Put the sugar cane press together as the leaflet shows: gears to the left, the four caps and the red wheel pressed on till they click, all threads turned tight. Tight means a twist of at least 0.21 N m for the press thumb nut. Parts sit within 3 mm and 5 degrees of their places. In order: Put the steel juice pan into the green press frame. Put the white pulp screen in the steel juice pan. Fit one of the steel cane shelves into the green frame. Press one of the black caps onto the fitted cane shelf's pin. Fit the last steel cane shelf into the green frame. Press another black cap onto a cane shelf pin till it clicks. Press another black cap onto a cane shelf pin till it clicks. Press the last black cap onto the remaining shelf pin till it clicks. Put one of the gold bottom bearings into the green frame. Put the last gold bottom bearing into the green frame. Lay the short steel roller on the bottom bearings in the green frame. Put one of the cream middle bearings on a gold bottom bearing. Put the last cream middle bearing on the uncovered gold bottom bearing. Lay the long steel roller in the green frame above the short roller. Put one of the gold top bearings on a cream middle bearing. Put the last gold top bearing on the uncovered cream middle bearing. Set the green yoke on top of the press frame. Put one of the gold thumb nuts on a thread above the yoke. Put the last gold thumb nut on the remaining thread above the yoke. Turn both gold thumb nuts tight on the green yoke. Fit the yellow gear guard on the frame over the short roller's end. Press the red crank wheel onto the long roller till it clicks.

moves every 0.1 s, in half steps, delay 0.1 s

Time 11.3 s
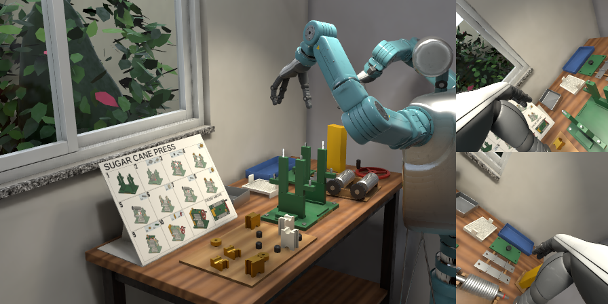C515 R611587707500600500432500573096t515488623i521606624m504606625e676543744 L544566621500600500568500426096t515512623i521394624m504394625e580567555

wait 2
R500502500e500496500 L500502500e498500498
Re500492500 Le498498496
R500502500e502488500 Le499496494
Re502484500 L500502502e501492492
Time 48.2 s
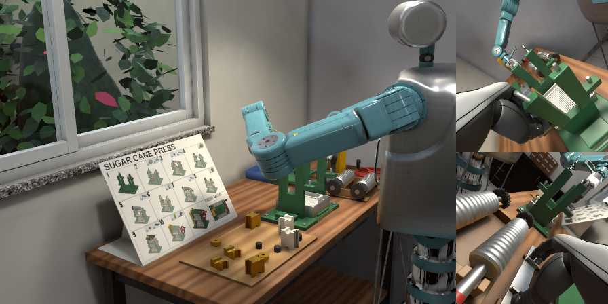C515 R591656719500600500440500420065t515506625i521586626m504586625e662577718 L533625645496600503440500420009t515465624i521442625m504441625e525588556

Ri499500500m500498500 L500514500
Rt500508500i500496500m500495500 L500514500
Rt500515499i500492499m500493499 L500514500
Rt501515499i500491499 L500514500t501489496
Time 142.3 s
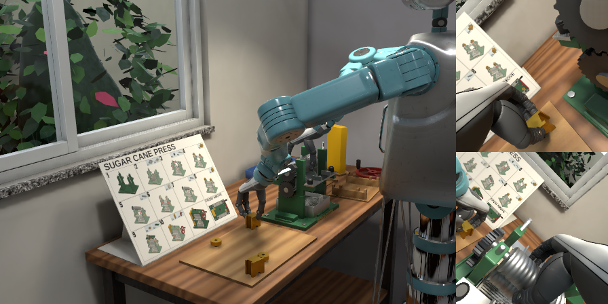C515 R555623650500600500419500559059t515509625i522583626m504583626e614546691 L514652619504600497577495436021t516472624i522436625m504435625e527563544

Lt501490498i500509498m500504499
Lt501492498i500507498m500503499
R500488500e498484500 L500484500500502498500t500493498i499506498
R500466500 L500456502500508498500m500502499
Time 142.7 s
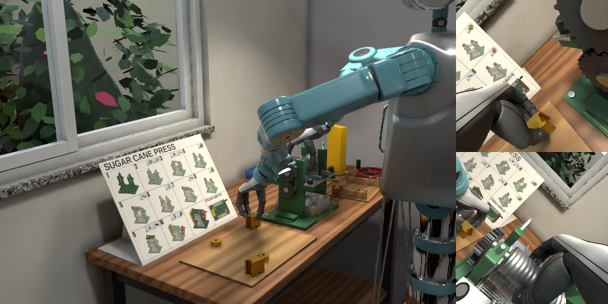C515 R555623650500600500419500559058t515510625i522583626m504583626e614545691 L514652619504600496577495436023t515474624i521436626m504435625e527563543

R502450504t500504500i499495500m500494500 L499422510502518500500t501490498m500503499e485448485
R507450511 L498400518500530500500t501485496i500510497m500504498e483432486
R511450531t500504500m500494500 L501392530500536500500t502477493i500514495m501507497e484426495
R519444558t500504500i500497500 L506394541500538500500i500515495e488426505
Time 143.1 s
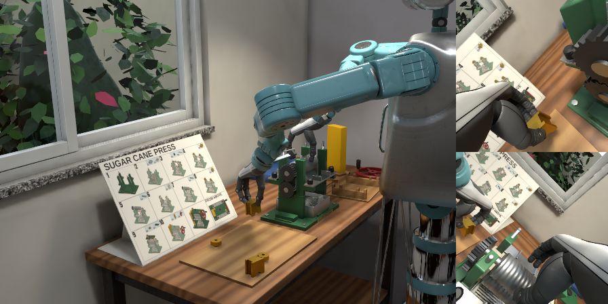C515 R556614651500600500419500559052t516513625i521580626m504579626e615540692 L514638621504600496568495427023t515474624i521436625m504436625e525554540

R523450578i500497499m500497499 L516398550500540500500e492432519
R524468593t500516497i500488498m500494498 L527402557500540500500m500507498e495438528
R523492599t500502500i500498500m500499500 L537408562500540500500t502480494i499514496e499444536
R521512600i500502500m500502500 L544416562500540500500t502481494i498513496m500506498e502450544
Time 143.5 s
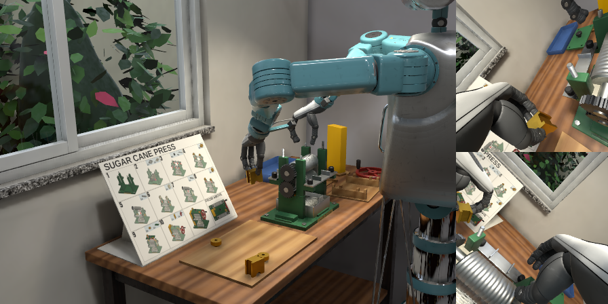C515 R560604666500600500419500559040t516519624i521574625m504574625e627533703 L517616631502600496544495410022t515473624i522437625m505436625e523539544

R515526600i500506501 L550420565500538500500t502483495i499511496
R511538597 L560426564500538500500t502485496i499510497m500504498
R509546595 L569434563500538500500t502488497i500508498m500504499
R508550593 L573442561500538500500t501489497m500503499
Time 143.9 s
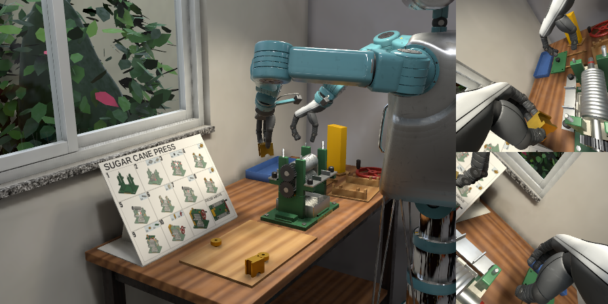C515 R563609688500600500419500559043t515518625i521576625m504576625e641535711 L528600645501600495516495401022t515473624i521437625m504436625e524530554

R504554591t500499500e527522511 L579450557500540498500e517484560
R502558589e516522505 L581458554500540500500t501490498i499508498e519486560
R500560586e510526503 L582470546500540500500e521498558
R500560584e498530498 L583484540500538500500e517504556
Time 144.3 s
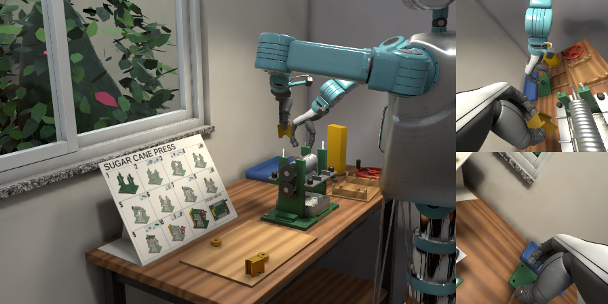C515 R565621708500600500419500559044t515517625i521577626m504576625e647540713 L545589657499600495487495401023t516473624i522436626m504435625e527526566

R498560584 L579500533500538500500e519512554
R494560584 L574514525500540500500t501490498i500507498e518522548
R495558580 L563532516500538498500t501491498m500503499e514534539
R495552572 L545548508500536498500t501492498i500506498
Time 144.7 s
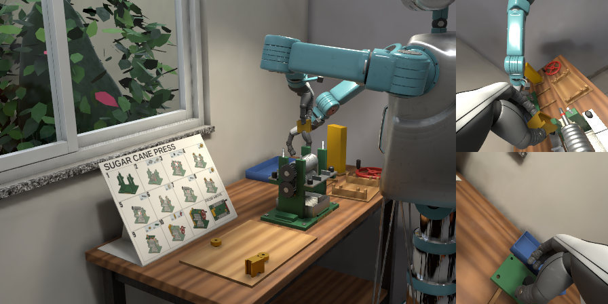C515 R564634726500600500419501559044t515517625i521577626m504576625e646547712 L562589664497600495458494409023t516474624i521436626m504435625e531529578

R495542556 L528556503500528500500t501493498i499505498m500502499
R495526536 L512548499502514500500
R496512518 L504530498502506500500t501491498i499506498
Lt501486496i500510497m500504498
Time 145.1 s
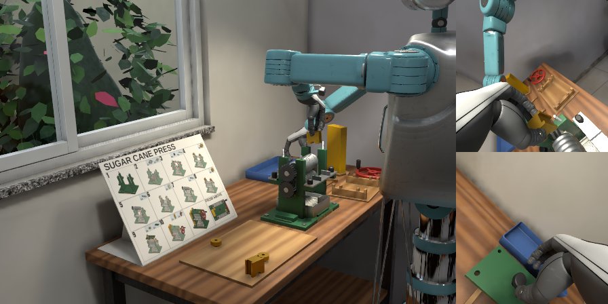C515 R563643738500600500419500559044t515517625i521577626m504576625e640553709 L569599666497600496441495419023t516474624i521436626m504435625e533538583

R500500502 L500500500500500500500t502479494i500514496m500506498
Lt502478493i499515495
Li499515495m500507498
L500498500502500502500t501480494i499514495
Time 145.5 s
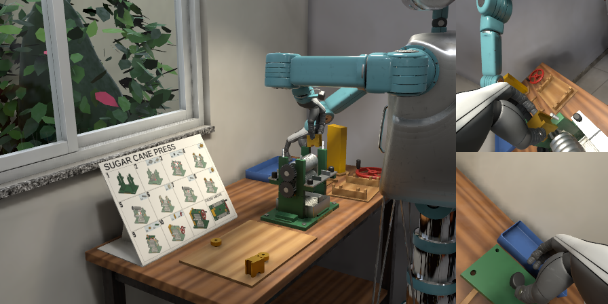C515 R563644739500600500419500559044t515517625i521577626m504576625e640554708 L569601666497600496440495420022t516473624i521436626m504436625e533539583

L500498500506500503500t501482495i500513496m500506498
L502500500510500505500t501483495i500512496m500505498
L502500498510502505500t501486496i500510497m500504498
L502498498510502505500t500488498i499509498m500503499
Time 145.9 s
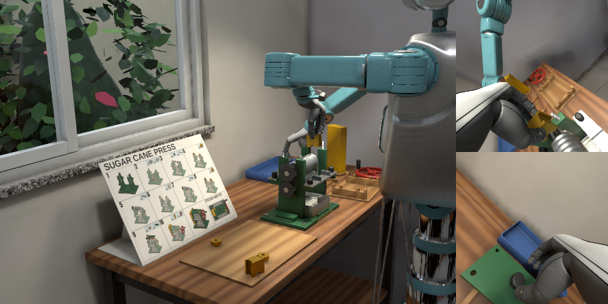C515 R563644739500600500419500559044t515517625i521577626m504576625e640554708 L569601666495600500440497420022t516473624i521436626m504436625e532539582

L502500500510502505500t500490498i499508498
L502502500508500505500i499507498
L500506500504500502500t501492498i500506498m500502499
L500508500t500494498i500504498
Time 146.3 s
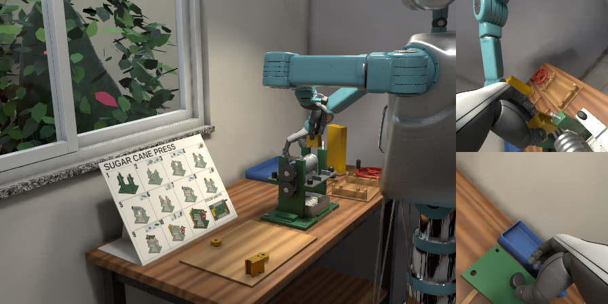C515 R563644739500600500419500559044t515517625i521577626m504576625e640554708 L569602666491599507440500420023t515474625i521436626m504436625e531539580

L500510500t500495499i500504499m500501500e500500500
Lt500494499e500498500
L500500500t501489498i499507499m501503499
Lt501484496i499511497m501505498
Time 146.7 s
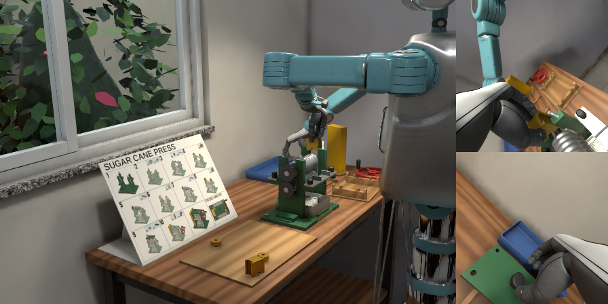C515 R563644739500600500419500559044t515517625i521577626m504576625e640554709 L569603666491599507439500420021t515472624i521437625m504436626e531539580

L500504498t499501501i500496500m500499500
Lt499506502
hold
hold
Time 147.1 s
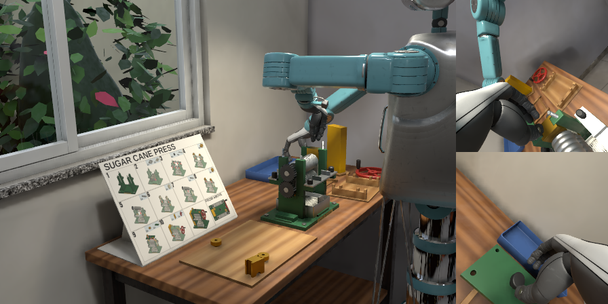C515 R563644739500600500419500559044t515517625i521577626m504576625e640554709 L569604666491599507439500420017t515469624i521437625m504436625e531539580

hold
L495480491500492500500t500504500i500497500m500497500
L490462479500482498500t500509500i500491500m500491500
L476460456498474498500t500509500m500491500
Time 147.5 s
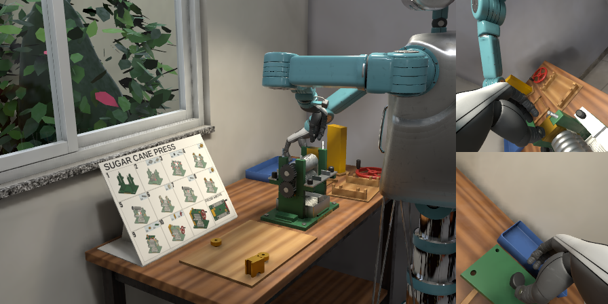C515 R563644739500600500419500559044t515517625i521577626m504576625e640554709 L569602665491599507441500419021t515471625i521435625m504435625e531538579

L466470433498468498500
L458484416498468496500
L454498407498468496500e477484401
L452512405498470498500
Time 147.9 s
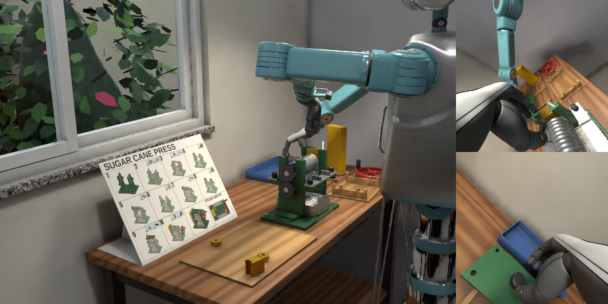C515 R563644739500600500419500559044t515517625i521577626m504576625e640554708 L561596649492600504463501407038t515479624i521427625m504426625e524531559

L454518405498472498500
L454526407496472496500
L454530407496474496500
L454534409498474498500
